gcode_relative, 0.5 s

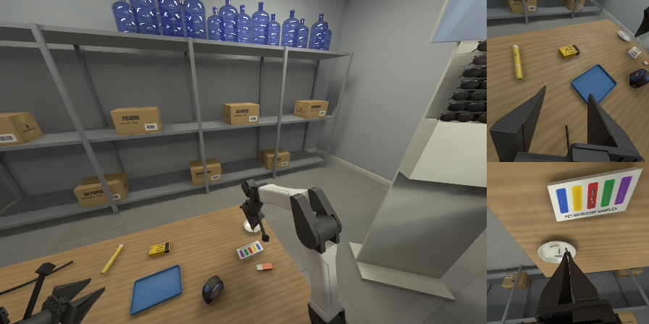R 456 -204 64, 37 9 -92, -23 97 0, 3. L 320 356 114, 61 -54 -58, -60 -79 11, 75. Camera -71 -23 677, 87 -22 -43, -25 -97 0

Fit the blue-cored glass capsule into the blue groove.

T1 G91 G1 X-62.5 Y-5.8 Z-22.3 A-0.1 B1.7 C-3.0 S2.5
